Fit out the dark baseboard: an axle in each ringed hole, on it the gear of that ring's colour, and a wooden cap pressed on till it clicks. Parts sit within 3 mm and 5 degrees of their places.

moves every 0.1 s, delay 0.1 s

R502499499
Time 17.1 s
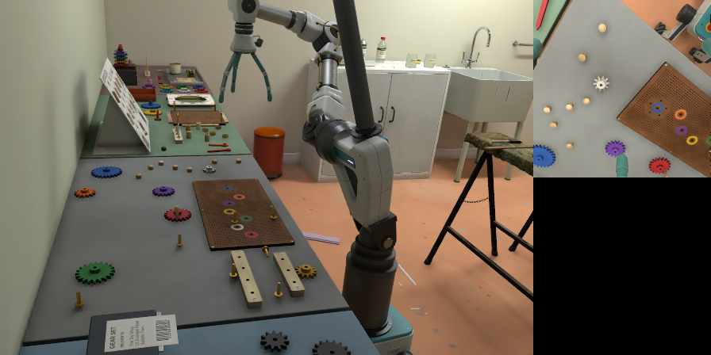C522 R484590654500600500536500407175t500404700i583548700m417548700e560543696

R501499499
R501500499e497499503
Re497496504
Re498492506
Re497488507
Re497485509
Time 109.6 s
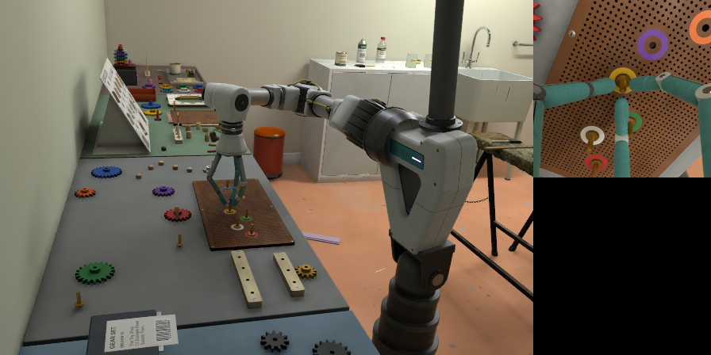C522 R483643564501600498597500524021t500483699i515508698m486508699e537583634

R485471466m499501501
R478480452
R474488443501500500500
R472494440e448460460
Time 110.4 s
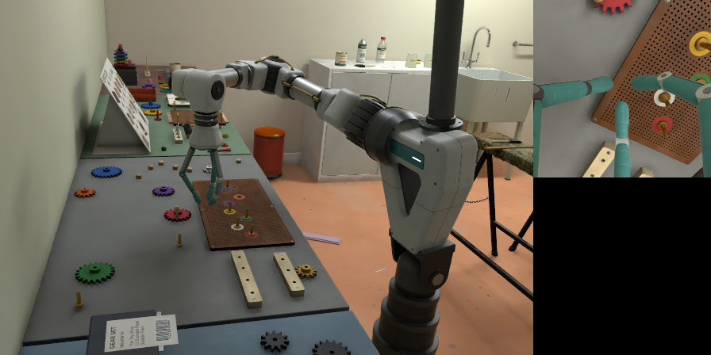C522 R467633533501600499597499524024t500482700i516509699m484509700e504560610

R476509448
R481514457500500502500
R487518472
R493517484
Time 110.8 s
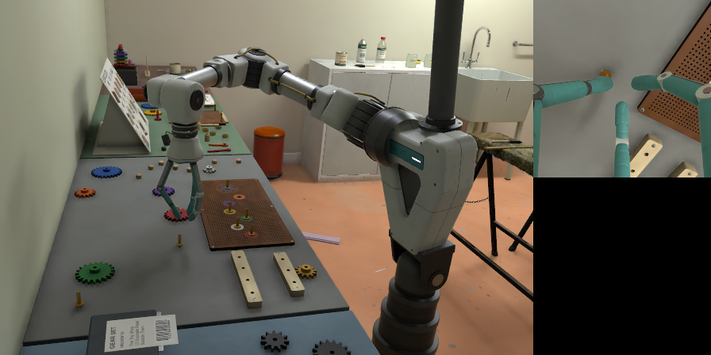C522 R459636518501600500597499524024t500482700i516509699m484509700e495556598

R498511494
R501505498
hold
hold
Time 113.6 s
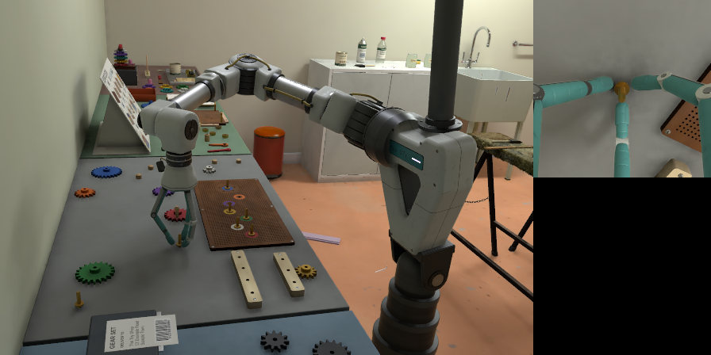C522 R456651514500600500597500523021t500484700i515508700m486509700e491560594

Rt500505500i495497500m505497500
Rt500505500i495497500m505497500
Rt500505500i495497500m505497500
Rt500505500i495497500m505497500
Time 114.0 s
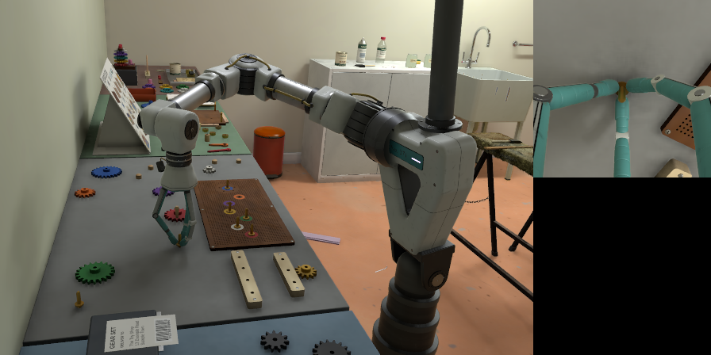C522 R456651514500600500597500523008t500490700i509505700m491505700e491560594

Rt500502499i497498499m502499499
Rt500505497i492496496m508495496
Rt500507497i490494495m510494495
hold
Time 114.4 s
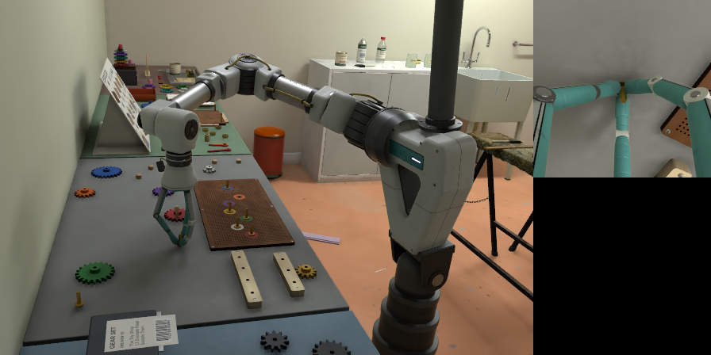C522 R456651514500600500597500523005t500492699i508504700m492504700e491560594

R501497500
R501496500
R501492499
R501487499
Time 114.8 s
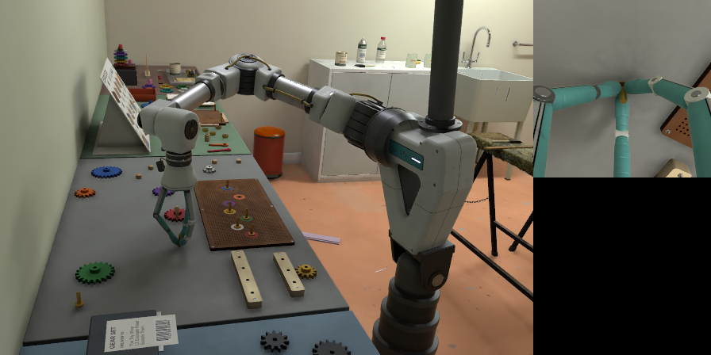C522 R456651514500600500597500523005t500492699i508504700m492504700e491560594

R501479499
R502473501
R504467506
R507464514
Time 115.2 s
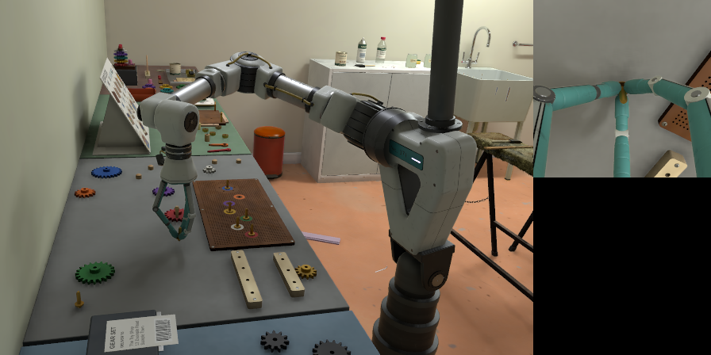C522 R456645514500600500597500523005t500492699i508504700m492504700e492559595

R513468530
R518474546501500499500
R523484558e537513550
R524491563
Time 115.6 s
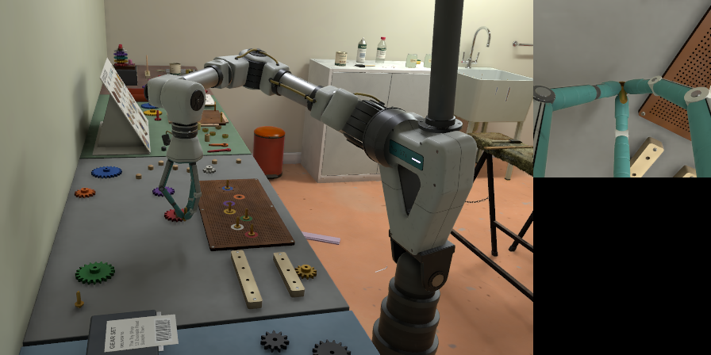C522 R460634525500600500597500523005t500492699i508504700m492504700e501559607

R525496564501499499500
R525498564
R525499564501500498500
R525499563
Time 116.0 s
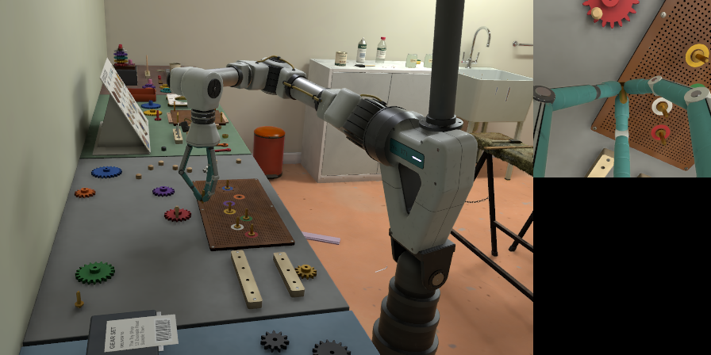C522 R468633544501600500597499524005t500492699i508504700m492504700e513566620

R525501563
R524504561501500499500
R521511554e548541521
R518516544
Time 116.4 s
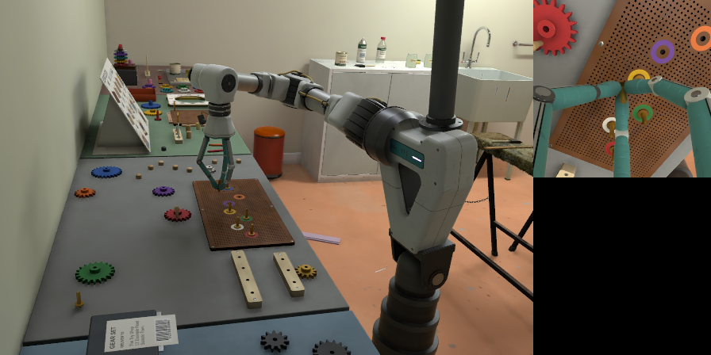C522 R478634568502600500597498523005t500492699i508504700m492504700e536582633

R512520528
R507519515501500499500
R503513506
R502506501501500499500
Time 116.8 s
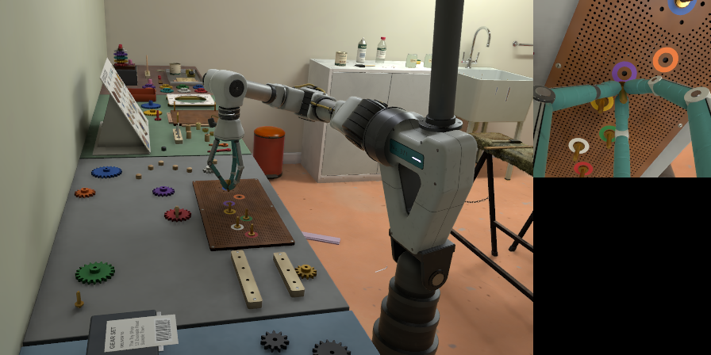C522 R482641578503600500597497523005t500492699i508504700m492504700e543589635

hold
hold
R501498499
hold
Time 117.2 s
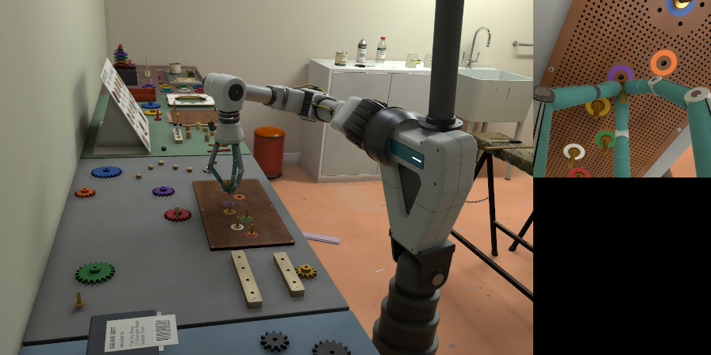C522 R482642578504600501597496523005t500492699i508504700m492504700e543589635

hold
hold
R500498499
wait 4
R502503500499500499500
R502509500499500498500
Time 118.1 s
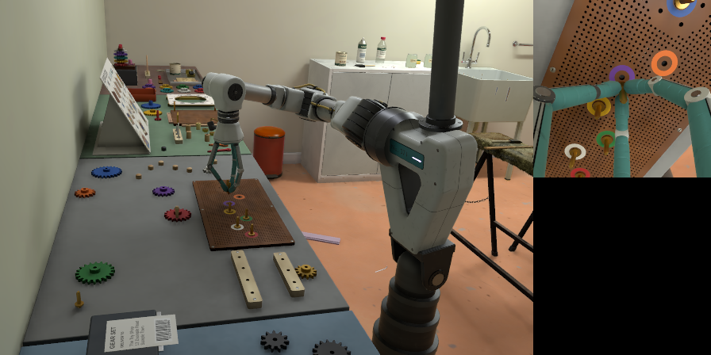C522 R481641578504600501597496523005t500492699i508504700m492504700e543588635

R503513500
R502514499
R502512499
R501510499
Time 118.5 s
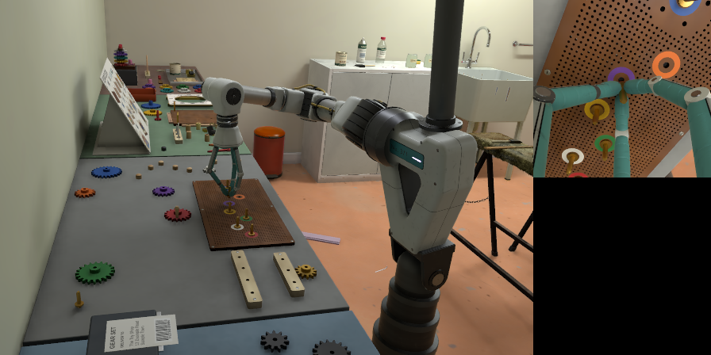C522 R482646578506600500597495523005t500492699i508504700m492504700e544589635

R501508500
R501506500
R501506500
R501507499
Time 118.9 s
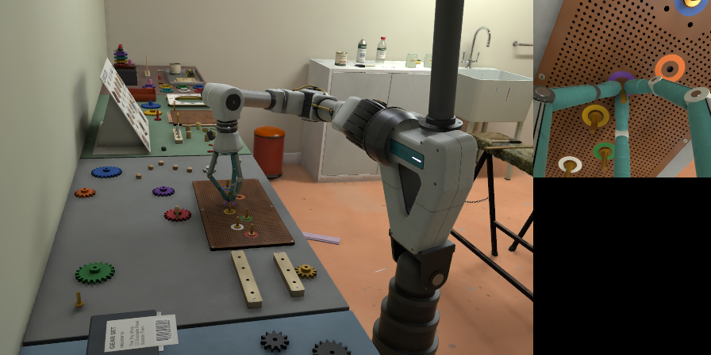C522 R482649578505600500597495523005t500492699i508504700m492504700e544589636

R501509499
R501511499
R501514500
R501513500
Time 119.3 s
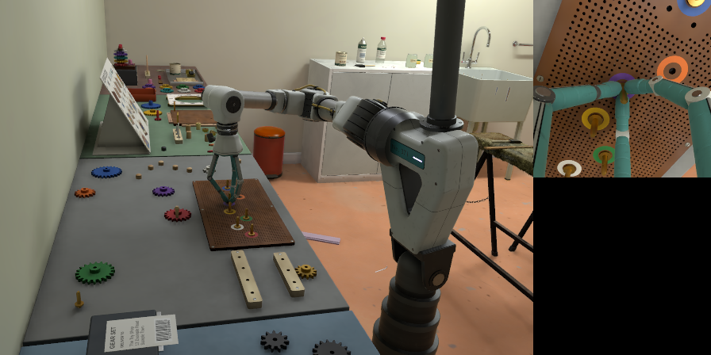C522 R482651578505600500597495523005t500493699i508505699m492505700e544589636

R501513500
hold
R502513500
R502513500
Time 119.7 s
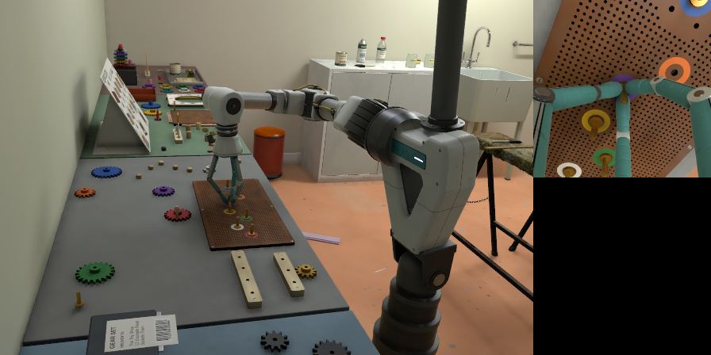C522 R481651578505600500597495524005t500494698i508506699m492506699e544589636

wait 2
R502508500t500504499i492494497m508494497
R502503500t500497500i498498499m502498499
R502499500t500491501i505502500m494502500
R502495500t500489502i507504501m492504501
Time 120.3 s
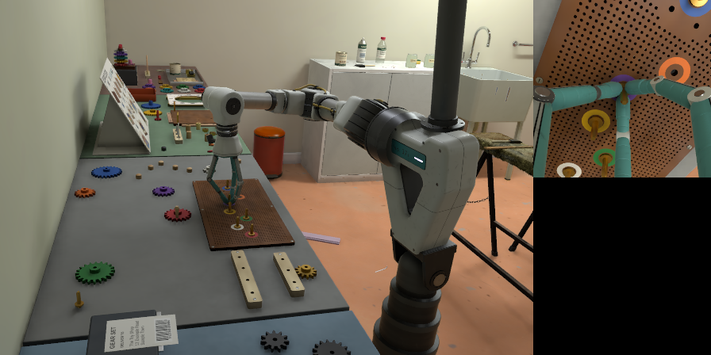C522 R482651578505600500597495524005t500492698i508505698m492505698e544589636

R502489500t500489502i509504502m491504502
R502482499t500493501i504502501m495502501
R502475499t500499500m499500500
R501469498
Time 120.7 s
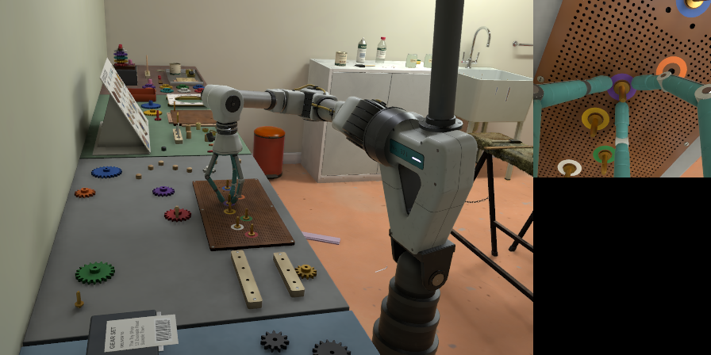C522 R482649578505600500597495523026t500480700i516509700m483509700e544588636

R498463492
R494460483
R486465466
R479474451
